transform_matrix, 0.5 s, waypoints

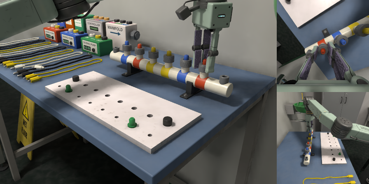R 783 -279 894, 0 0 -100, 45 89 0, 29. Base. Camera 252 -593 1099, 62 66 -43, 72 -69 -2
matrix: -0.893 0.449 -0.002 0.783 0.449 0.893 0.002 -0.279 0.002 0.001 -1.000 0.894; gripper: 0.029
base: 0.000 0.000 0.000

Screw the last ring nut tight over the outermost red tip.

matrix: -0.783 0.623 -0.001 0.783 0.623 0.783 0.002 -0.278 0.002 0.001 -1.000 0.894; gripper: 0.044
